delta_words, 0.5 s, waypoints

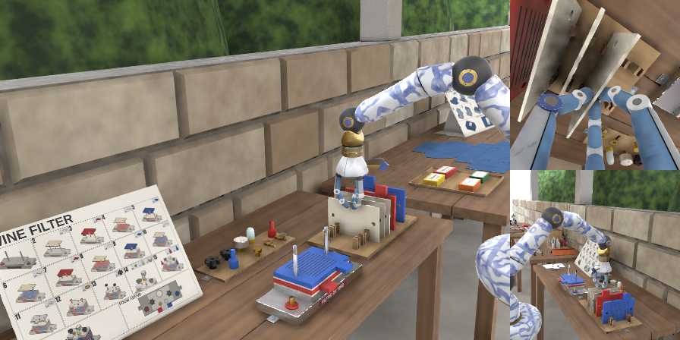R 262 511 1365, 0 100 1, -64 0 -77, 9, tips 0 -12 147, 11 6 147, -12 6 147. Base. Camera 630, -1 28 96, 100 5 0

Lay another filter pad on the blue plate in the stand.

R close 9t500505498i493496497m507496498 B500500500
